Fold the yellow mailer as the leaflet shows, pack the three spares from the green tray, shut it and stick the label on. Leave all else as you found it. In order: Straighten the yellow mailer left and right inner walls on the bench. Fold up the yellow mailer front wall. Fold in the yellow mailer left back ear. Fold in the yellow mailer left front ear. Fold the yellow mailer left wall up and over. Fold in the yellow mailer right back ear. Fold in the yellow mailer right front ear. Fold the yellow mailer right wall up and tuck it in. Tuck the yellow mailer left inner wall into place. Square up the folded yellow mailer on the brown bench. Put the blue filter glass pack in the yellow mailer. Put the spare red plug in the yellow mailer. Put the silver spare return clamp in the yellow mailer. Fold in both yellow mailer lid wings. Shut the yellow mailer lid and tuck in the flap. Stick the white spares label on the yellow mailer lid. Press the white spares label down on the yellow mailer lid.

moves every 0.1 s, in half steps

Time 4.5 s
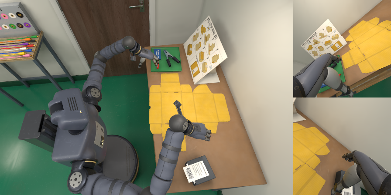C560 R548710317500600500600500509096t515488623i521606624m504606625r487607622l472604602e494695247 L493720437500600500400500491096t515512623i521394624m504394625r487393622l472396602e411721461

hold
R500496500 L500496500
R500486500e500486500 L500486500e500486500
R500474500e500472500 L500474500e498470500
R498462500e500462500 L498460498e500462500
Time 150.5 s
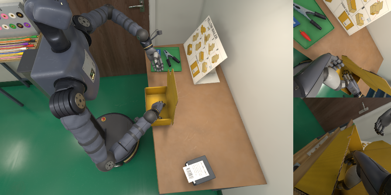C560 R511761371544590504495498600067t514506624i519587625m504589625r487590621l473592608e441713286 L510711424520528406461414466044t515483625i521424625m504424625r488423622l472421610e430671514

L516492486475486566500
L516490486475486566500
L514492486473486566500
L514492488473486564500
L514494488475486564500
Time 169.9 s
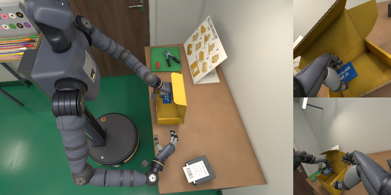C560 R512723321490527596590461520070t515504624i521590625m504589625r487590621l473592608e419707272 L522740388502600504400502500049t514489624i521425625m504425626r488429622l472429609e454712453

L510570496e486512494
L504572500
L500566502
L500556500
L500542500
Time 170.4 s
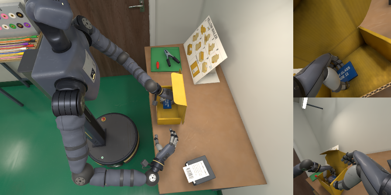C560 R512723322490527596590461520070t515504624i521590625m504589625r487590621l473592608e419707272 L524759388502600503400502500049t514489624i521425625m504425626r488429622l472429609e450715452

L500528500
L498514502
L498508502
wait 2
Lt500486499i500507499m501504499
Lt500495500i500502500m500501500r500501500
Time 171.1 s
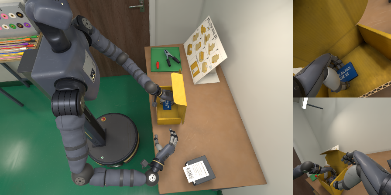C560 R512723322490527596590461520070t515504624i521590625m504589625r487590621l473592608e419707272 L524761387504600503400504500049t514489624i521425625m504425625r488429621l472429609e449716451

Lt500501500i500499500m500499500r500499500l500499500
Lt500502500i500498500m500498500r500497500l500497500
L498506502t500503500i500497500m500496500r500496500l500496500
Lt500504500i500496500m500496500r500494501l500495500
Li500493500m500493500r500488501l500487500
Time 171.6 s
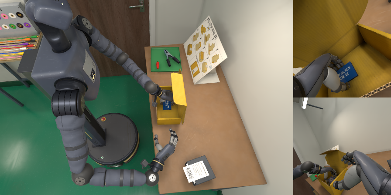C560 R512723322490527596590461520070t515504624i521590625m504589625r487590621l473592608e419707272 L524761387503600503400503500056t514492624i521421626m504420625r488424621l472423609e449716451

Lt501504500r500488500
Lt501503500r500493500
hold
Lt501501500
Lt501501500
Lt501500500
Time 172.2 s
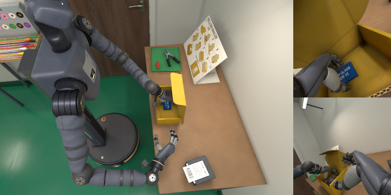C560 R512723322490527596590461520070t515504624i521590625m504589625r487590621l473592608e419707272 L524761387502600503400502500064t515495624i521416626m504416625r488415622l472413609e449715451

hold
Lt501499500
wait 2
L498472502t500491500i500505500m500505500r500505500l500505500
L498436504500500500500t500488500e514488512
L496404506496500502500t500494500i500505500m500505500r500505500l500505500e522482518
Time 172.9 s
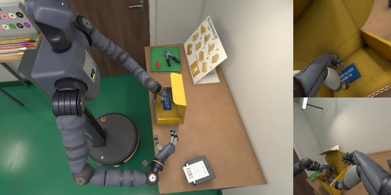C560 R512723321490527596590461520070t515504624i521590625m504589625r487590621l473592608e419707272 L523752388502600503400502500050t515485624i521420626m504420625r488419622l472418609e450714452

L486394516494500504500t500496500i500505500m500505500r500505500l500504500e518482522
L469410545496500504500t500498500i500502500m500501500l500504500e499488544
L455434577498500502500t501484498i499508499m500504499e479492570
L464462603t500498500i500502500m500501500e465492589
L480482620t500488498i500508499m500506499e458486597
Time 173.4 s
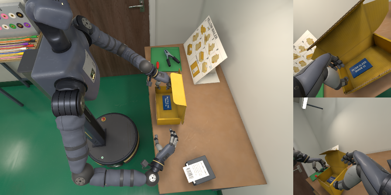C560 R512723321490527596590461520070t515504624i521590625m504589625r487590621l473592608e419707272 L516734402501600499400501500035t516476624i521427625m504424625r488424622l472422609e448711467

L490494626t499506501i500498500m500500501e452478601
L492496626e446468597
L494498626m500498500e443462593
L494498626502498500500e441456587
L492498626504498498500e439450581
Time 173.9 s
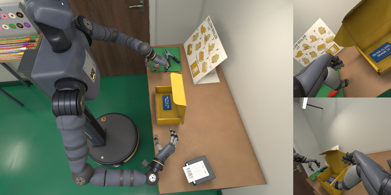C560 R512723322490527596590461520070t515504624i521590625m504589625r487590621l473592608e419707272 L513733440501600500400501499041t515481624i521425625m504425625r488424622l472422609e433703493

L492500624
L494508622502500498500
L494518618502498498500
L494546604
L495562584502498498500
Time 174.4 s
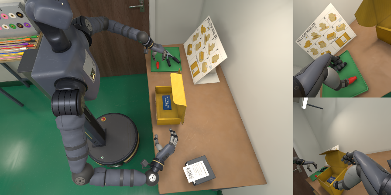C560 R512723322490527596590461520070t515504624i521590625m504589625r487590621l473592608e419707272 L512740471502600502400502498041t515481624i521425625m504425625r488424622l472422609e417689509

L497524550
L500476518502500500500
L500492500
L500532496
L500536498
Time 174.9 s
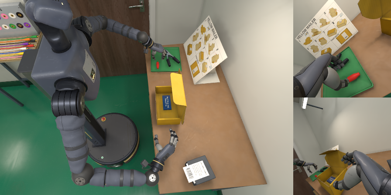C560 R512723321490527596590461520070t515504624i521590625m504589625r487590621l473592608e419707272 L511743475502600503400502498041t515481624i521425625m504425625r488424622l472422609e414687510

L500514500
hold
hold
hold
hold
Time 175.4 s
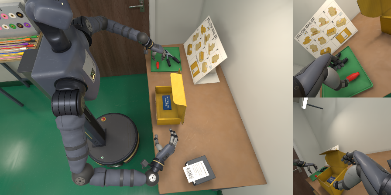C560 R512723322490527596590461520070t515504624i521590625m504589625r487590621l473592608e419707272 L511744475502600503400502498041t515481624i521425625m504425625r488424622l472422609e414688510

L500536502500504500500
L500568504500506500500
L498568502
L500550500500502500500
L500540500
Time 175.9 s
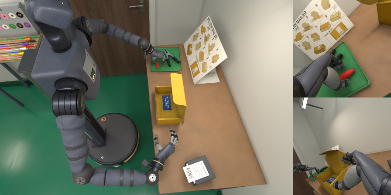C560 R512723322490527596590461520070t515504624i521590625m504589625r487590621l473592608e419707272 L512758475502600503400502501041t515481624i521425625m504425625r488424622l472422609e414693507

L500532500
L498520500
hold
hold
hold
Lt501495500i500503500m500503500r500504500l500504500
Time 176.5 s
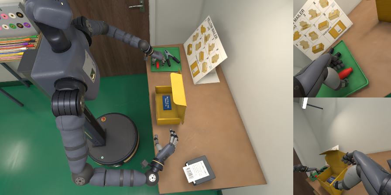C560 R512723321490527596590461520070t515504624i521590625m504589625r487590621l473592608e419707272 L511761475502600503400502501041t515481624i521425625m504425625r488424622l472422609e414695505

Li500504500m500504500r500505500l500505500
Li500504500m500504500r500505500l500505500
Lt500495500i500504500m500504500r500505500l500505500
Lt500495500i500504500m500504500r500505500l500505500
Lt500494500i500504500m500504500r500505500l500505500
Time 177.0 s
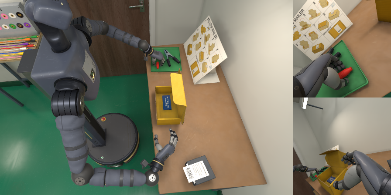C560 R512723321490527596590461520070t515504624i521590625m504589625r487590621l473592608e419707272 L511761475502600503400502501034t514480625i521431625m504431625r488431622l472430609e414695505

Li500504500m500504500r500505500l500505500
Lt501493499i500504500m500504500r500505500l500505500
Lt501493499i500504500m500504500r500505500l500506500
Li500504500m500504500r500505500l500506500
Lt501494500i500504500m500504500r500505500l501506500
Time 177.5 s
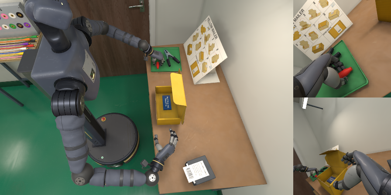C560 R512723321490527596590461520070t515504624i521590625m504589625r487590621l473592608e419707272 L511761475502600503400502501022t515474624i521438625m504437625r488440622l472439609e414695505

Li500504500m500504500r500505500l501506500
Lt500497500i500504500m500504500r500506500l500506500
Lt500499500i500499500m500504500r500500499l500505500
Li500499500m500505500r500499499
Lt501494499i500502500m500500499r500502499l500498500
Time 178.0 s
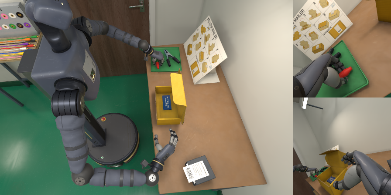C560 R512723321490527596590461520070t515504624i521590625m504589625r487590621l473592608e419707272 L511761475502600503400502501019t515475625i521439625m504442626r488442621l472447609e414695505

Lt501487497i500506499m500501499r500501500
Lt502480495i500509497m500503498
Lt502479494i500509496m500504498r500502499
Li500510497m500505498
Li499510497l500501500
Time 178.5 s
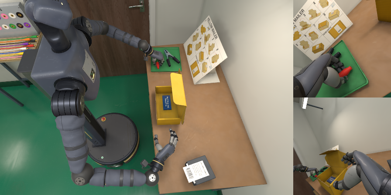C560 R512723321490527596590461520070t515504624i521590625m504589625r487590621l473592608e419707272 L511761475502600503400502501016t515472624i521440626m504441625r487443621l472444609e414695505

hold
hold
hold
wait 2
L502478498
L502448494
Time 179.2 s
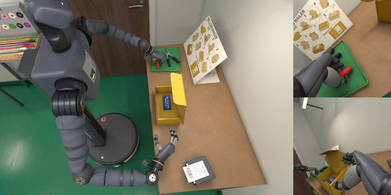C560 R512723322490527596590461520070t515504624i521590625m504589625r487590621l473592608e419707272 L511758475502600503400502501016t515472624i521440626m504441625r487443621l472445609e414694506

L504414480500500498500e508468520
L503400462
L505418432t500481495
L506446404500498500500
L510466386
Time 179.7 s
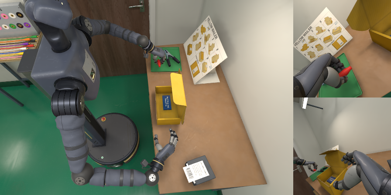C560 R512723322490527596590461520070t515504624i521590625m504589625r487590621l473592608e419707272 L512739461503600503400503501016t515472625i521440626m504441625r487443621l472445609e420693505

L512476380500498502500
L512478376500498500500
L508480382500498500500
L505486428
L502496476
